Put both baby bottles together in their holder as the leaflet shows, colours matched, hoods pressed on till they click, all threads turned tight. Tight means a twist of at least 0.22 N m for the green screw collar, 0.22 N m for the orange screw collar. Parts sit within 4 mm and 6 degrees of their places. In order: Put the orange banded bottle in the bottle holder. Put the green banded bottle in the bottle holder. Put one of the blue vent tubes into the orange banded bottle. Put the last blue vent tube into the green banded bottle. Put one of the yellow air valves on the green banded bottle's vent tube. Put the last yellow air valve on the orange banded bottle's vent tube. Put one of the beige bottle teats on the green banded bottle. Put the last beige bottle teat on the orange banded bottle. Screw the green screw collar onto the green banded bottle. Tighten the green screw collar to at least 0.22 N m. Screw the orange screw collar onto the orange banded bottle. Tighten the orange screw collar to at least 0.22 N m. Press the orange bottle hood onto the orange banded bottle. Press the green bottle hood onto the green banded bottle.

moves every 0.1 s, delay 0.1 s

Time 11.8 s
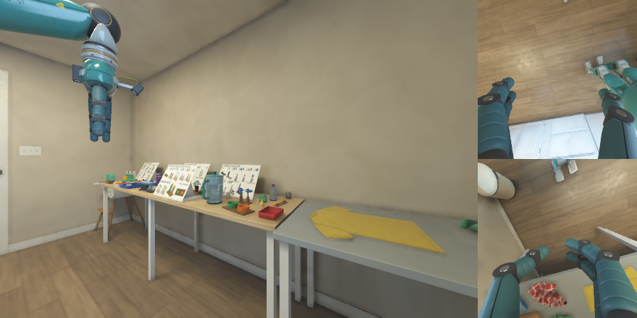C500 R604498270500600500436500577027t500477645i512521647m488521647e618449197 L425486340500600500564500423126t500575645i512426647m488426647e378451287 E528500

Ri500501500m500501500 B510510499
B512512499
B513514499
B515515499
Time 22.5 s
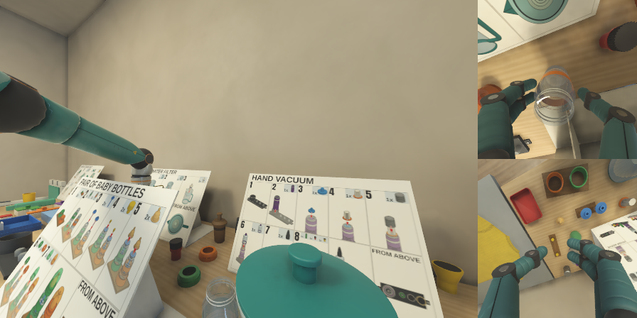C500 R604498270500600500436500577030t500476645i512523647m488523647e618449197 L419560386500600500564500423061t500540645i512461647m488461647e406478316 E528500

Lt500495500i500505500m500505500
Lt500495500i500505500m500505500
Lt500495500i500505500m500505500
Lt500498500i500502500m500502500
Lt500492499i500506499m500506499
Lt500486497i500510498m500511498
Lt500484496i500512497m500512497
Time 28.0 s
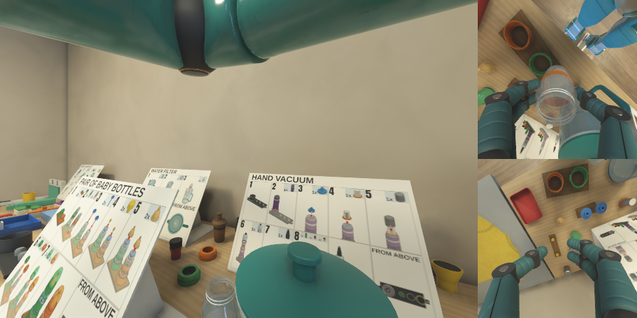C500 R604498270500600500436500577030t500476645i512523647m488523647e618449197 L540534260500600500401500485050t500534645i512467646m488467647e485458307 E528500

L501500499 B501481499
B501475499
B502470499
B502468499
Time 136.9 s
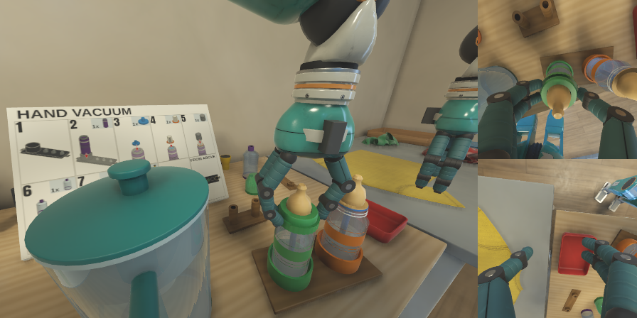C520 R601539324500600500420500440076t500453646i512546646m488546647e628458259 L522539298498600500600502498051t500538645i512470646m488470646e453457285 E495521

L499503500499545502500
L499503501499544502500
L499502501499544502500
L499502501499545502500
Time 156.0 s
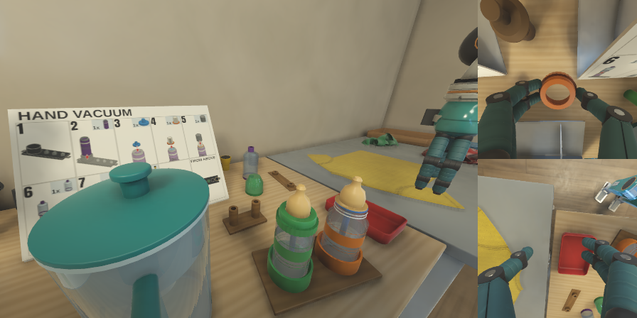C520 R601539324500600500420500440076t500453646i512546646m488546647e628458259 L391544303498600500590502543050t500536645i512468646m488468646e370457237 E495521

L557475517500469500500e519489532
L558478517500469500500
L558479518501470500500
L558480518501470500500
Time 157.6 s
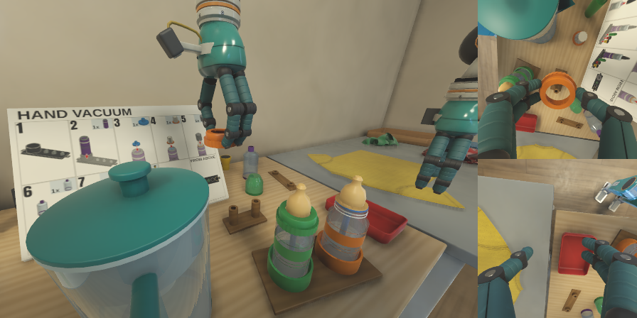C520 R601539324500600500420500440076t500453646i512546646m488546647e628458259 L498516318501600498433502575050t500536645i512468646m488468646e434444282 E495521

L563501492501470499500
L563502492501470499500
L561504493501471499500
L557507493501472499500
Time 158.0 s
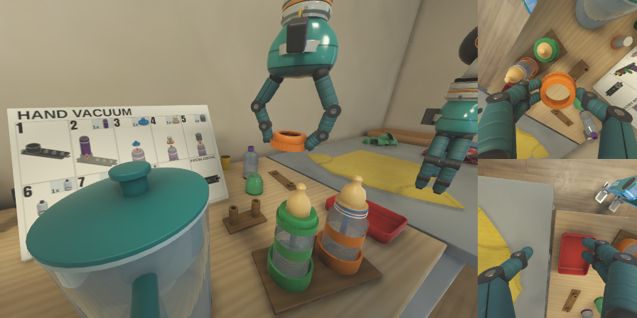C520 R601539324500600500420500440076t500453646i512546646m488546647e628458259 L526516315501600499407502537050t500536645i512468646m488468646e460445281 E495521

L544513495502477499500
L529516497502483499500
L513510499501491499500
L503503500
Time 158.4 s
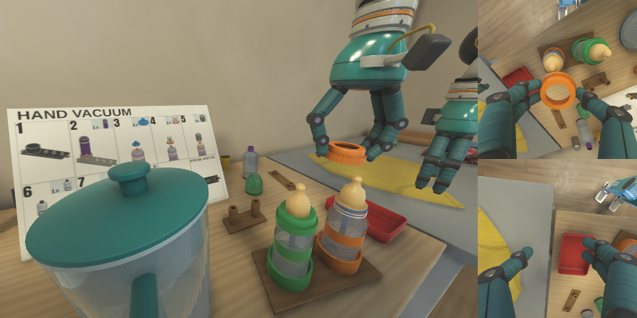C520 R601539324500600500420500440076t500453646i512546646m488546647e628458259 L546521312501600500400501503050t500536645i512468646m488468646e480452276 E495521

hold
hold
L501504492
L502508485
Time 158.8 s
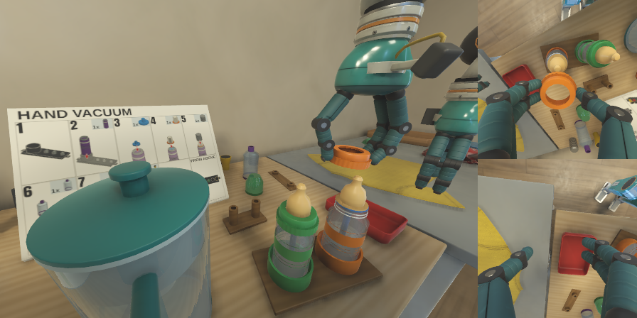C520 R601539324500600500420500440076t500453646i512546646m488546647e628458259 L546522312502600500400502500050t500536645i512468646m488468646e481452275 E495521

L502509482499500500500
L501510484
L501514490
L500518497
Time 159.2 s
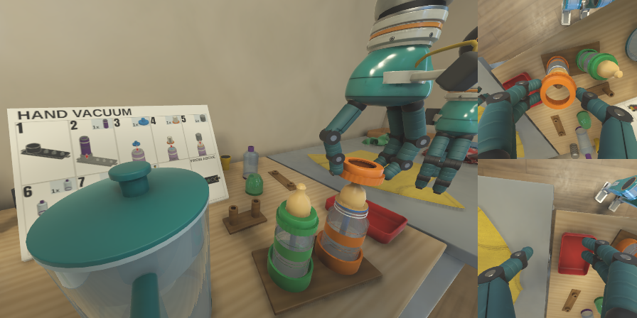C520 R601539324500600500420500440076t500453646i512546646m488546647e628458259 L547526305502600499400502501050t500536645i512468646m488468646e479451276 E495521

L500521500
L500519500
L500512500
hold
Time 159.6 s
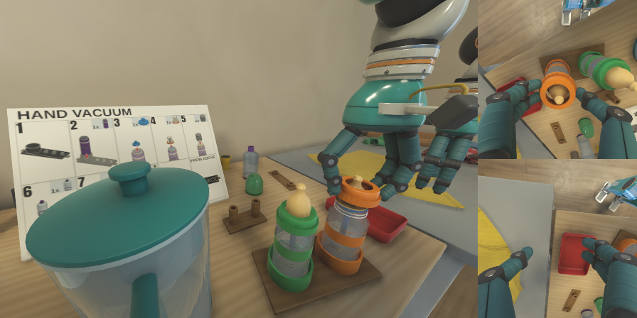C520 R601539324500600500420500440076t500453646i512546646m488546647e628458259 L547534304502600499400502500050t500536645i512468646m488468646e480455277 E495521

hold
hold
L500501500
L500503500
L500504500
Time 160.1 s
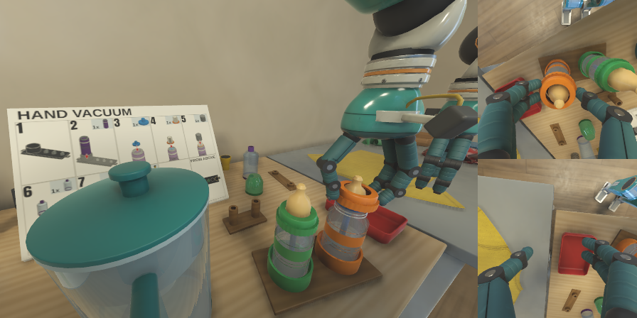C520 R601539324500600500420500440076t500453646i512546646m488546647e628458259 L547536304502600499400502500050t500536645i512468646m488468646e480456277 E495521

L501502500
L501502500
L501504499
L500500500
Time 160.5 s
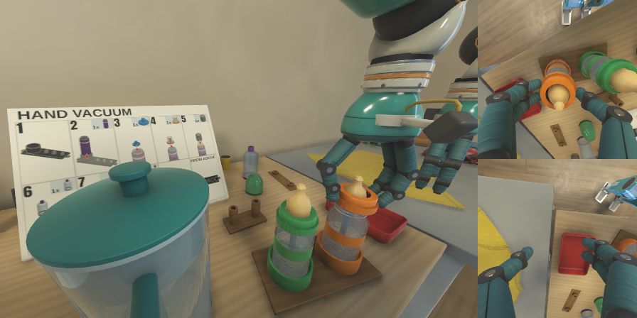C520 R601539324500600500420500440076t500453646i512546646m488546647e628458259 L548537304502600499400502500050t500536645i512468646m488468646e480457277 E495521

hold
hold
hold
hold
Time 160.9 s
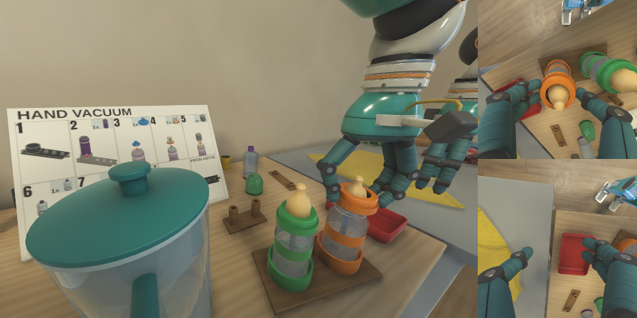C520 R601539324500600500420500440076t500453646i512546646m488546647e628458259 L547536304502600499400502500050t500536645i512468646m488468646e480457277 E495521

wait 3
L501502500501500500500
hold
L500502499
hold
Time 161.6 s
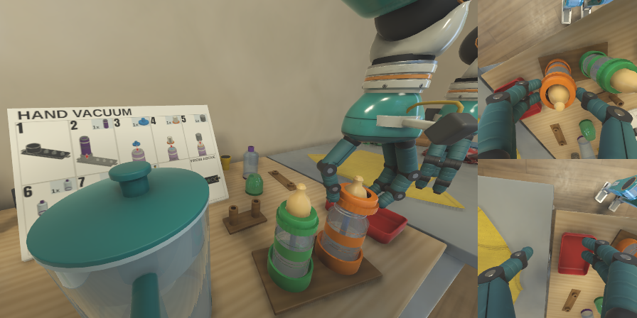C520 R602539324500600500420500440076t500453646i512546646m488546647e628458259 L548537304502600500400502500050t500536645i512468646m488468646e480457277 E495521

L500502500
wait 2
L500501500
L500500499
hold
L499500500
L499500500
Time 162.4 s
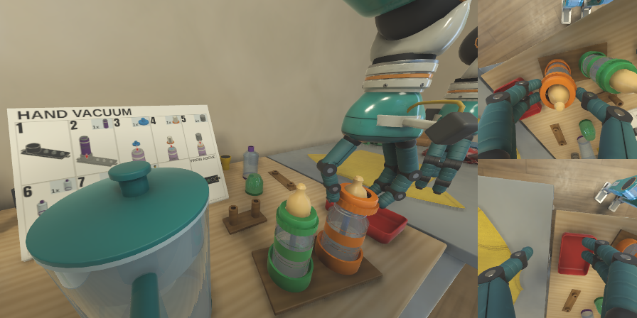C520 R601539324500600500420500440076t500453646i512546646m488546647e628458259 L548537304502600500400502500050t500536645i512468646m488468646e480456277 E495521

hold
hold
hold
L500501500
L500503500
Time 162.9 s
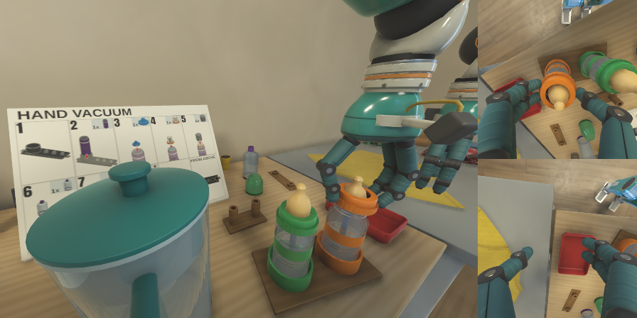C520 R601539324500600500420500440076t500453646i512546646m488546647e628458259 L547537304502600500400502500050t500536645i512468646m488468646e480456277 E495521

L500505500
L500500500
hold
hold
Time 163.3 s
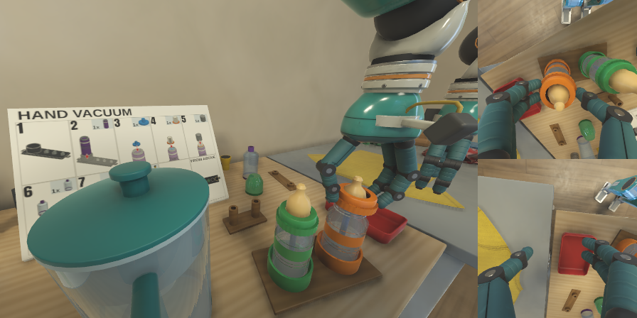C520 R602539324500600500420500440076t500453646i512546646m488546647e628458259 L547537304502600500400502500050t500535645i512468647m488468646e480456277 E495521

hold
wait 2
L500502500
L500503500499500500500
hold
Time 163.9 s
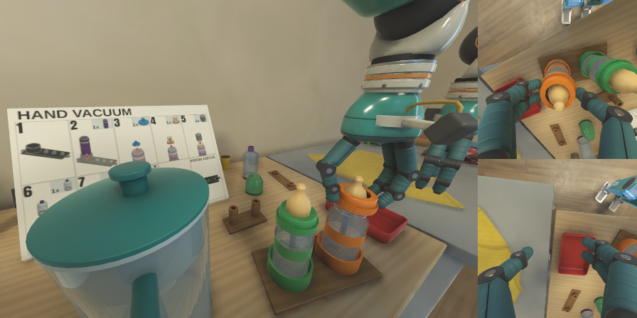C520 R601539324500600500420500440076t500453646i512546646m488546647e628458259 L547537304502600500400502500050t500535645i512468647m488468646e480456277 E495521

hold
hold
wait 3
L500501500
L500499500
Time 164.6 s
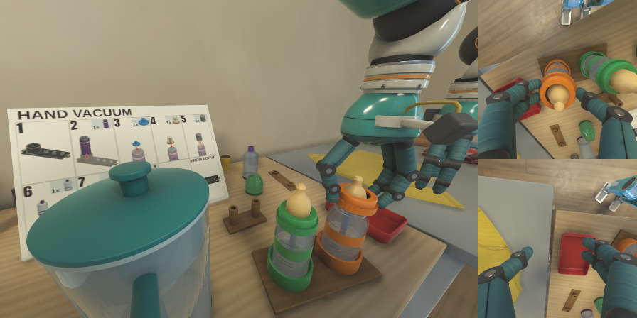C520 R601539324500600500420500440076t500453646i512546646m488546647e628458259 L547537304502600499400502500050t500535645i512468647m488468646e480457277 E495521

L499500500
hold
L499500500
hold
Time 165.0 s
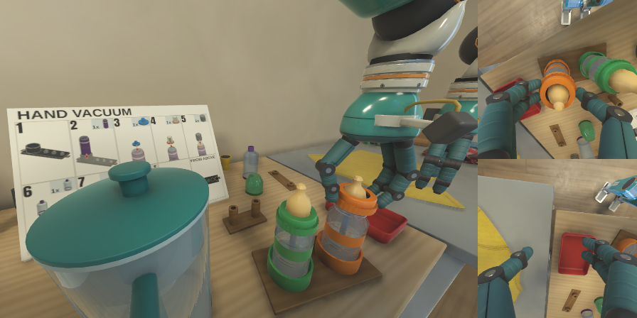C520 R601539324500600500420500440076t500453646i512546646m488546647e628458259 L547537304502600499400502500050t500535645i512468647m488468646e480456277 E495521

hold
R500500500
hold
L500502500i500519495m500517497
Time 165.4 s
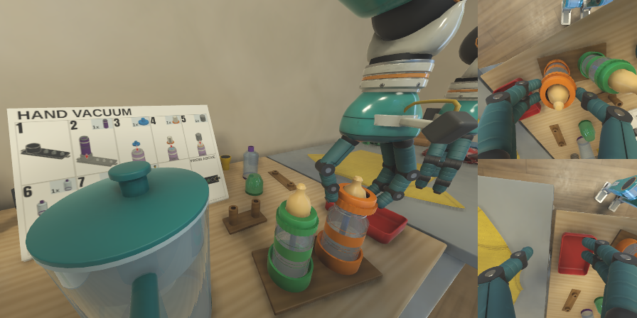C520 R601539324500600500420500440076t500453646i512546646m488546647e628458259 L547537304502600499400502500050t500535645i512468647m488468646e480456277 E495521

L500504500
L500505500
L500500500
hold
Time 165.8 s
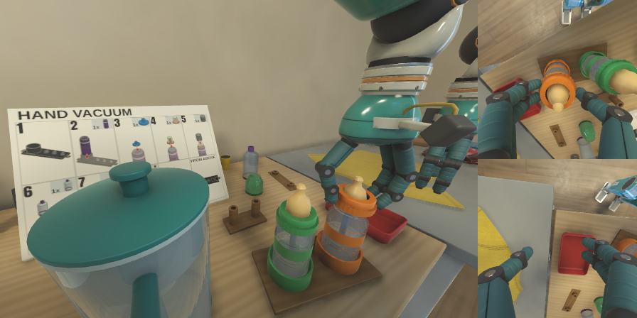C520 R601539324500600500420500440076t500453646i512546646m488546647e628458259 L547537304502600499400502500050t500535645i512468646m488468646e480457277 E495521

hold
hold
hold
hold
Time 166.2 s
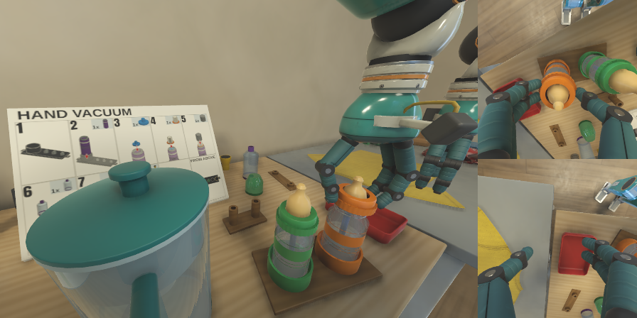C520 R601539324500600500420500440076t500453646i512546646m488546647e628458259 L547537304502600499400502500050t500535645i512468646m488468647e480456277 E495521

L500502500
hold
L499502500
R500500500
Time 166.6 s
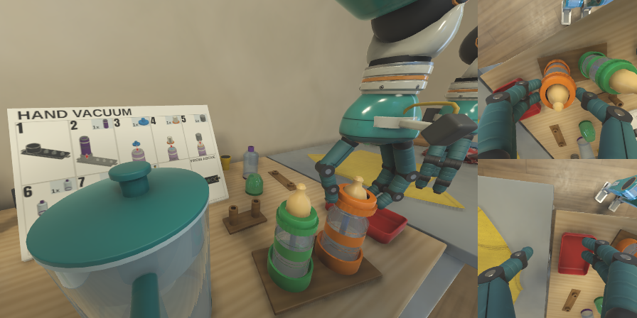C520 R601539324500600500420500440076t500453646i512546646m488546647e628458259 L547537304502600499400502500050t500535645i512468646m488468647e480457277 E495521

hold
L500502500
hold
hold
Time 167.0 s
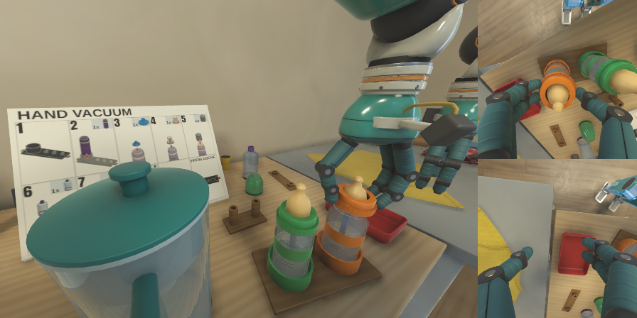C520 R601539324500600500420500440076t500453646i512546646m488546647e628458259 L547537304502600499400502500050t500535645i512468646m488468646e480457277 E495521

hold
L499500500
L500499500
hold
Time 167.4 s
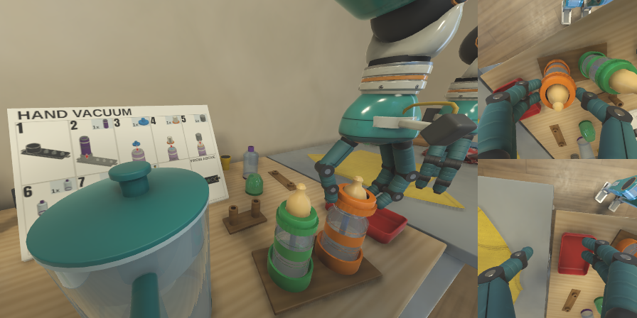C520 R601539324500600500420500440076t500453646i512546646m488546647e628458259 L547537304502600499400502500050t500535645i512468646m488468647e479457277 E495521

hold
hold
hold
L500501500
L500503500
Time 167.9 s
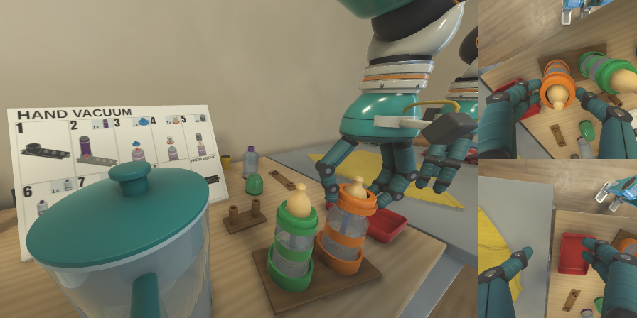C520 R601539324500600500420500440076t500453646i512546646m488546647e628458259 L547537304502600499400502500050t500535645i512468646m488468647e480457277 E495521

L500504500
L500505500
L500500500
hold
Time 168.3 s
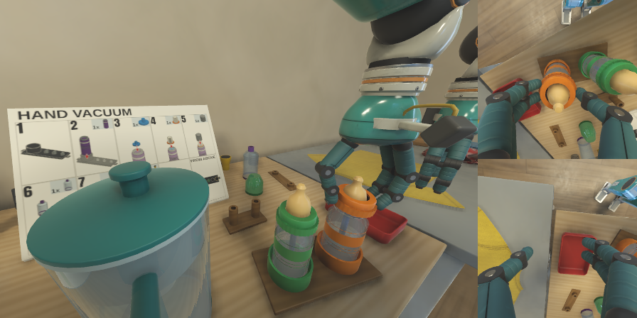C520 R601539324500600500420500440076t500453646i512546646m488546647e628458259 L547538304502600500400502500050t500535645i512468647m488468646e480457277 E495521

hold
hold
hold
hold
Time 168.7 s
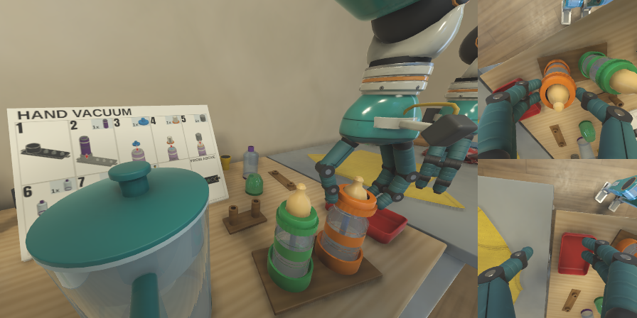C520 R601539324500600500420500440076t500453646i512546646m488546647e628458259 L547537304502600499400502500050t500535645i512468646m488468647e480457277 E495521

hold
hold
L500502500
L500503500
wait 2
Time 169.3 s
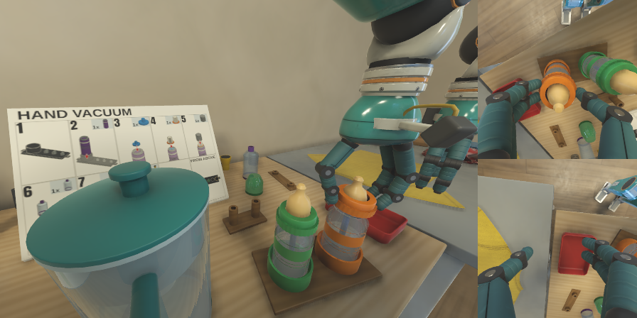C520 R601539324500600500420500440076t500453646i512546646m488546647e628458259 L547538304502600499400502500050t500535645i512468647m488468646e480457277 E495521

hold
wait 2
L500500501
L500499501
hold
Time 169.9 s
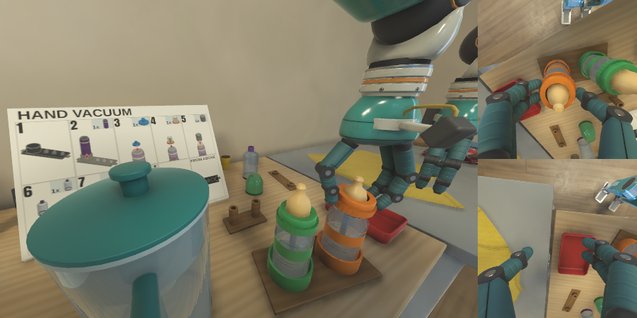C520 R601539324500600500420500440076t500453646i512546646m488546647e628458259 L547537304502600499400502500050t500535645i512468647m488468647e480457277 E495521

hold
hold
L500502501
L500504501
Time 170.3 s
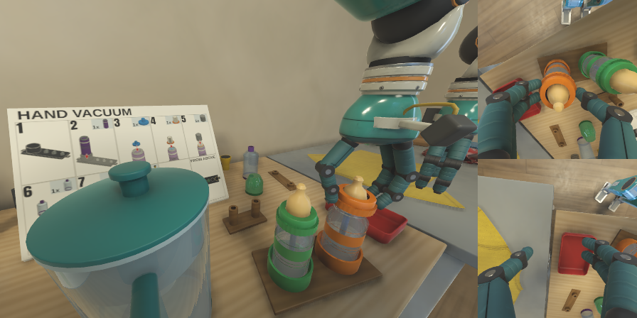C520 R601539324500600500420500440076t500453646i512546646m488546647e628458259 L547537304502600499400502500050t500535645i512468646m488468647e480457277 E495521

L500506500
L500500500
hold
hold
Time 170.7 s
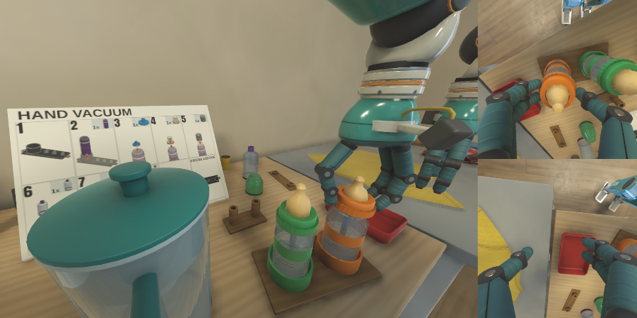C520 R601539324500600500420500440076t500453646i512546646m488546647e628458259 L547538304502600499400502500050t500535645i512468646m488468647e480458277 E495521

hold
hold
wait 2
L500501500501499500500
L500502500
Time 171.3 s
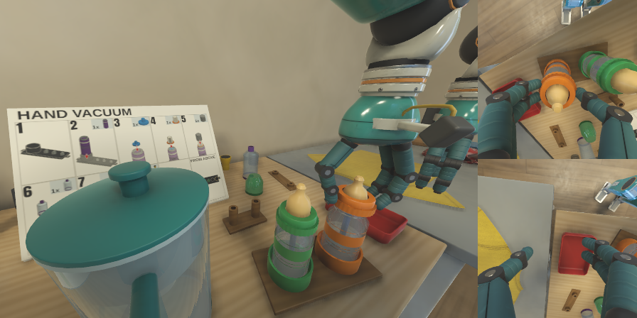C520 R601539324500600500420500440076t500453646i512546646m488546647e628458259 L547538304502600499400502500050t500535645i512468646m488468647e480457277 E495521

L499504500
L499505500
L500503500
hold
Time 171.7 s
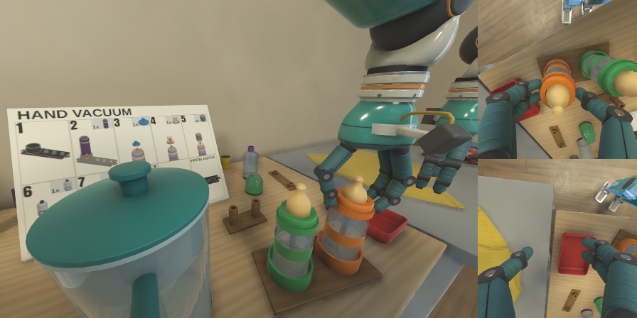C520 R601539324500600500420500440076t500453646i512546646m488546647e628458259 L547539304502600500400502500050t500535645i512468646m488468647e480458277 E495521

hold
L499501500
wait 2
L500501500500510501500
L500502499499528501500
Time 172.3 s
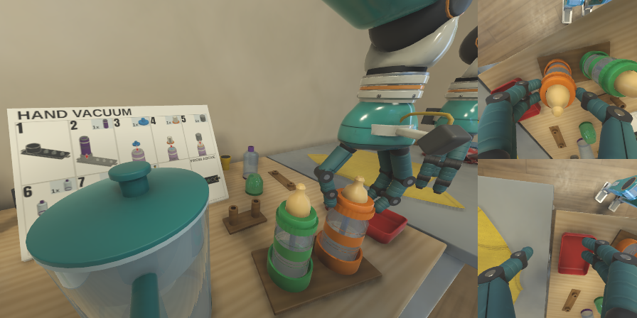C520 R601539324500600500420500440076t500453646i512546646m488546647e628458259 L547539304502600500400502501050t500535645i512468646m488468647e480458277 E495521

L500502499499541502500
L500502499499544502500
L500502499499544502500
L500502499499545502500
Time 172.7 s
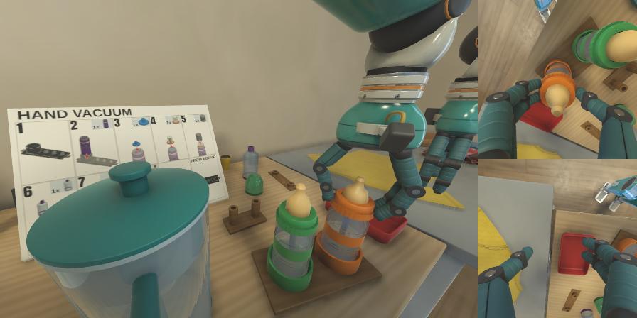C520 R601539324500600500420500440076t500453646i512546646m488546647e628458259 L547539304502600499418502557050t500535645i512468646m488468647e480460278 E495521

L500503500500545502500
L500502499500545502500
L500502499499545502500
L500502499499544502500
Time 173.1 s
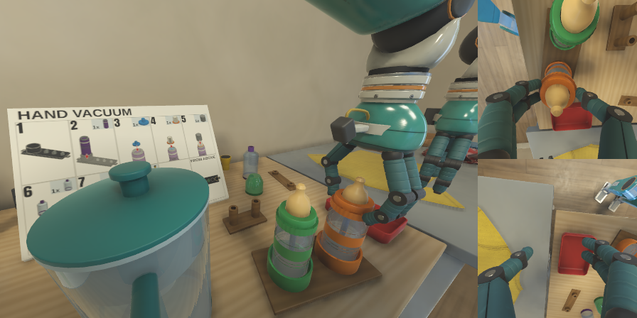C520 R601539324500600500420500440076t500453646i512546646m488546647e628458259 L547539304500600498471502596050t500535645i512468646m488468647e480462278 E495521

L500502499499545501500
L500502499499545501500
L500503499500545501500
L500502499499545501500
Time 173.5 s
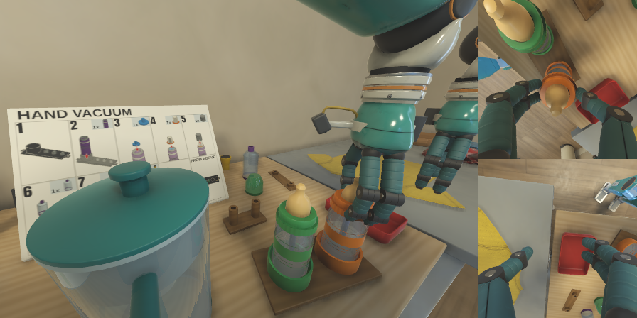C520 R601539324500600500420500440076t500453646i512546646m488546647e628458259 L547540304499600498537502593050t500535645i512468646m488468647e480464278 E495521

L500502499499544502500
L500502499499544502500
L500502499499545502500
L499503499499545502500
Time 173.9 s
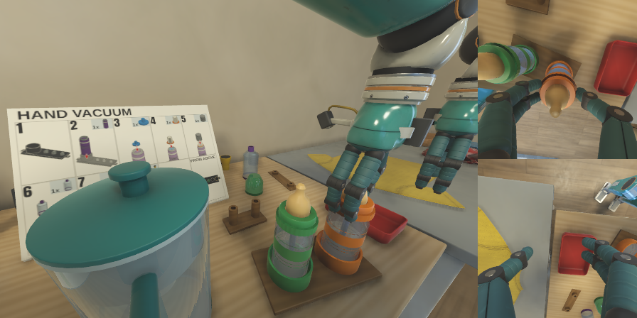C520 R601539324500600500420500440076t500453646i512546646m488546647e628458259 L547540304498600500582502557050t500535645i512468646m488468647e479465278 E495521

L499502499499545502500
L499502499498545502500
L499503500498545502500
L499503501499544502500
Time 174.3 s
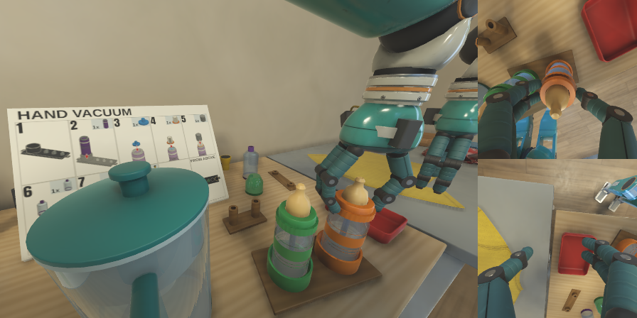C520 R601539324500600500420500440076t500453646i512546646m488546647e628458259 L547540304498600501599502484050t500535645i512468646m488468647e479466278 E495521

L499502500499544502500
L499502500499545502500
L499503500499545502500
L499503501499545502500
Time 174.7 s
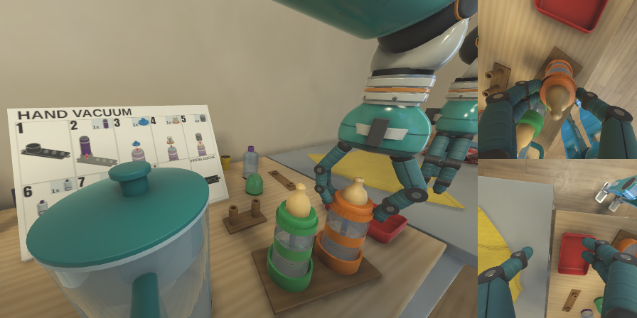C520 R601539324500600500420500440076t500453646i512546646m488546647e628458259 L546540304499600502568502426050t500535645i512468646m488468647e478467279 E495521

L500502501499545502500
L500502500499544501500
L500502500499544501500
L500503501499545502500
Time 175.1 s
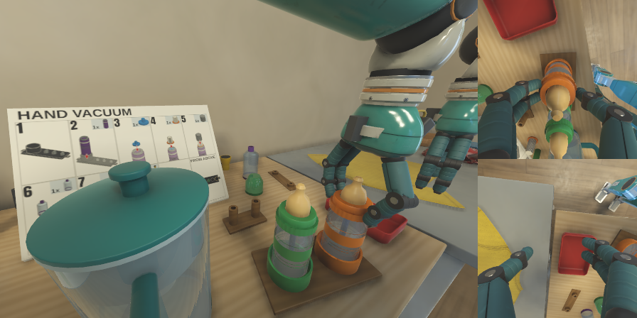C520 R601539324500600500420500440076t500453646i512546646m488546647e628458259 L546540304500600502507502400050t500535645i512468646m488468647e477468279 E495521

L500502500499545502500
L501502500499545501500
L501502500499545501500
L500502500499544502500
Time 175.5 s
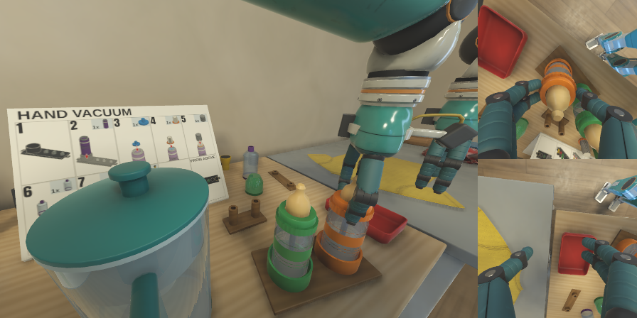C520 R601539324500600500420500440076t500453646i512546646m488546647e628458259 L547540304501600502443502418050t500535645i512468646m488468647e476469280 E495521

L500502499499541502500
L500502499499526501500
hold
hold
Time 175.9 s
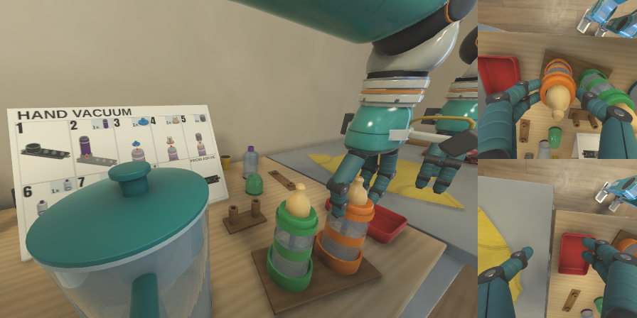C520 R601539324500600500420500440076t500453646i512546646m488546647e628458259 L547540304502600501412503453050t500535645i512468646m488468647e476469280 E495521

hold
Lt500489498i500510498m500509498
L499500500t500499500i500501500m500501500
L499500500500501501500t500502500i500499500m500499500
L500501500500497501500t500503500i500498500m500498500
L500501499500478500500t500503500i500496500m500496500
L500500500501458499500t500506500i500492500m500492500
